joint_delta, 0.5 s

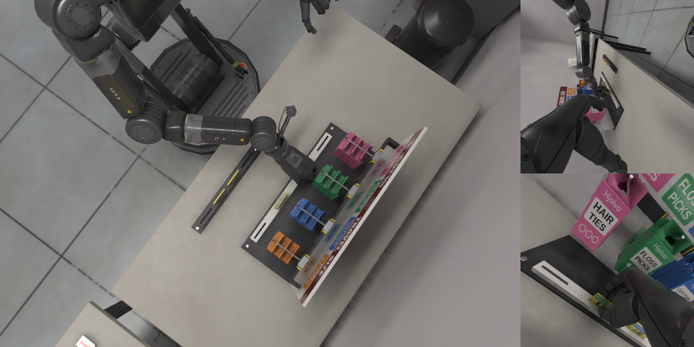R joints 28 14 -41 75 -5 -50 43, 573 -119 43, 21 -3 -98, 98 5 21, 13, tips 15 33 124, 24 61 126, 7 61 125, -10 41 64, -22 40 58. L joints 6 81 -36 130 67 -20 -60, 359 243 201, 66 0 -75, 0 100 0, 96, tips 15 12 123, 24 -106 124, 7 -107 125, -10 -40 65, -21 -39 59. Torso joints 393. Base. Camera 572 -341 1302, -8 11 -99, 80 60 0

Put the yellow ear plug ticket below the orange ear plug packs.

R399573533671419514551504t500498500i500502500m500502500r500500501l501499502 L500500500500499499501500t500499500i500500500m500500499r500500500l500500500 B500500500
